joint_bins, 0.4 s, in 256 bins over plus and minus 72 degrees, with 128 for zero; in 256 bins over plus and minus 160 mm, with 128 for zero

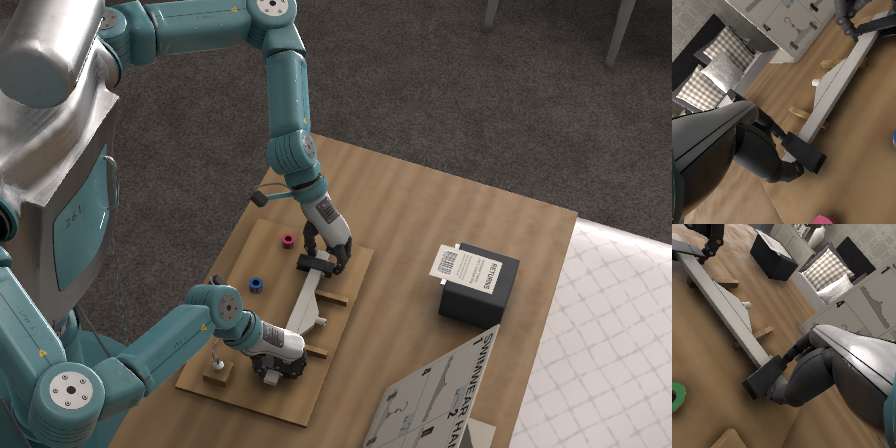R joints 87 40 -92 110 43 -64 65, 541 -111 32, 0 1 -100, 96 29 0, 22, tips 16 21 124, 16 70 126, 7 45 63. L joints 99 44 -106 110 49 -52 63, 541 143 34, -2 0 -100, -94 35 2, 24, tips 15 -19 125, 15 -72 126, 6 -44 74. Torso joints 231. Base. Camera 848 -1117 1584, -15 65 -74, 95 29 6

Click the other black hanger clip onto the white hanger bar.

128 128 128 128 128 128 128 18 128 128 128 128 128 128 128 128 128 128 128 128 128 128 128 128 16 129 113 123 130 143 122 128 128 125 128 128 128 128
